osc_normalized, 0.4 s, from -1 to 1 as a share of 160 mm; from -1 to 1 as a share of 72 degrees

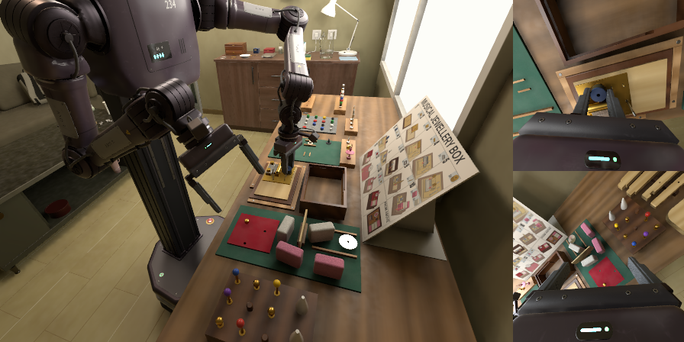R 439 -182 230, 56 7 -82, -36 -88 -32, 110. L 406 168 45, 0 0 -100, -16 -99 0, 30. Base. Camera 674 -490 550, -42 69 -59, 87 49 -5

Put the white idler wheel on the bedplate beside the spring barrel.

[0.000, 0.000, 0.000, 0.000, 0.000, 0.000, -1.00, 0.002, 0.001, 0.043, 0.000, 0.000, 0.000, 0.19, 0.000, 0.000, 0.000]
